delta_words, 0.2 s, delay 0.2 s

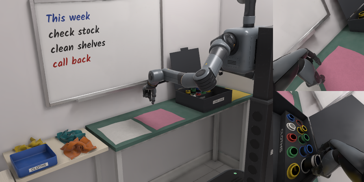R 505 621 2089, -8 93 36, -97 -16 20, 22, tips 17 20 124, 26 72 125, 6 45 64, -14 43 57. L 64 598 1654, 0 100 2, 41 2 -91, 20, tips 17 -21 124, 26 -71 125, 6 -44 75, -13 -40 67. Base. Camera 740, -1 30 95, 100 5 0

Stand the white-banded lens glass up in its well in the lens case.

R down 7 away 5 close 15t503516497i499484496m500500500r500500500 L right 0t500500500i500501500m500500500r500500499 B500500500
